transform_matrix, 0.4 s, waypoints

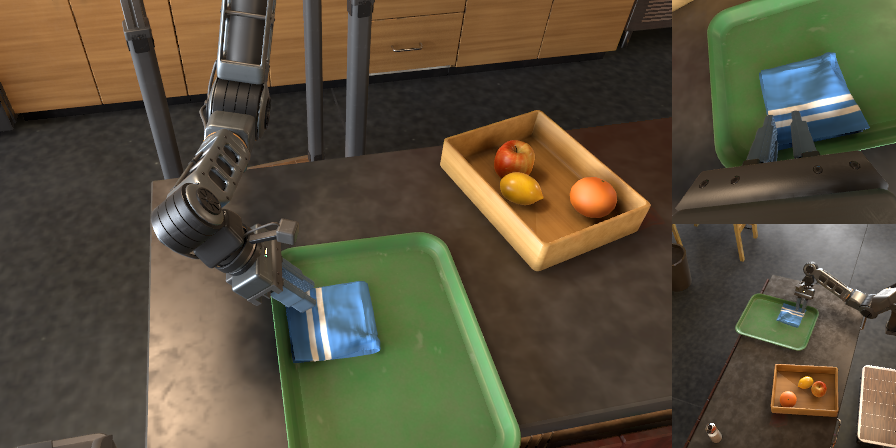R 824 -102 27, 13 61 -78, 97 -22 -1, 23. Camera 1357 -230 750, -65 22 -72, 31 95 0
matrix: 0.178 0.975 0.135 0.824 0.762 -0.223 0.608 -0.102 0.623 -0.005 -0.783 0.027; gripper: 0.023

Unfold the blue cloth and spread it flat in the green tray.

matrix: 0.178 0.975 0.135 0.824 0.762 -0.223 0.607 -0.102 0.622 -0.005 -0.783 0.024
